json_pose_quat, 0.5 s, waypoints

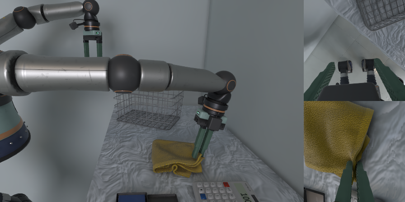R 456 -551 41, -17 16 -97, 69 -68 -24, 7. L 474 -5 272, 0 0 -100, 0 -100 0, 80. Camera -75 -805 361, 74 62 -26, 65 -76 3
{"right": {"position": [0.456, -0.551, 0.041], "rotation": [0.108, -0.916, -0.383, 0.049], "gripper": 0.007}, "left": {"position": [0.474, -0.005, 0.272], "rotation": [0.000, -1.000, -0.001, 0.000], "gripper": 0.080}}

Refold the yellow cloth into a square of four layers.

{"right": {"position": [0.460, -0.556, 0.034], "rotation": [0.104, -0.917, -0.383, 0.047], "gripper": 0.006}, "left": {"position": [0.474, -0.005, 0.271]}}
